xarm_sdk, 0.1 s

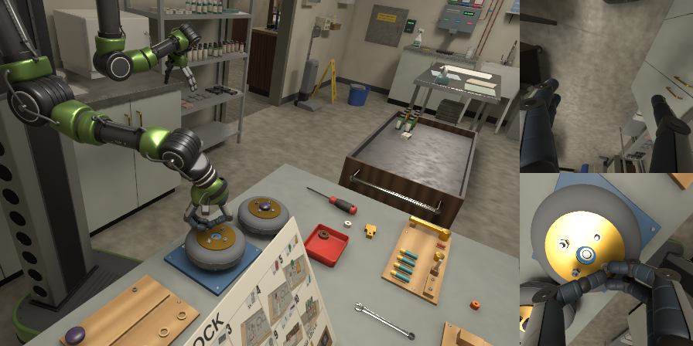R 593 -198 76, -2 1 -100, -95 -32 1, 0, tips 0 -8 128, 12 10 131, -12 4 128. L 166 550 193, 4 13 -99, -98 17 -1, 126, tips 0 75 145, 12 -74 147, -12 -74 147. Base. Camera 816 -837 648, -14 85 -50, 97 23 12
right.set_servo_cartesian([593.2, -198.5, 75.9, 179.2, 0.7, -71.3])
right.set_gripper_position(0)
right.move_thumb(0.0, -7.8, 128.0)
right.move_index(11.5, 10.3, 131.3)
right.move_middle(-11.5, 4.4, 128.3)
left.set_servo_cartesian([166.0, 550.3, 193.2, -179.3, 7.9, -99.8])
left.set_gripper_position(850)
left.move_thumb(0.0, 75.2, 145.4)
left.move_index(11.5, -74.1, 146.5)
left.move_middle(-11.5, -74.1, 146.5)
base.move(0.0, 0.0, 0.0)

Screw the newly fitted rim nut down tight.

right.set_servo_cartesian([594.8, -198.8, 75.3, 180.2, -0.1, -79.2])
right.move_thumb(0.0, -3.8, 126.0)
right.move_index(11.5, 4.3, 128.2)
right.move_middle(-11.5, 4.0, 128.1)
left.set_servo_cartesian([166.2, 550.0, 193.4, -179.2, 7.9, -99.8])
base.move(-0.2, 0.0, 0.0)
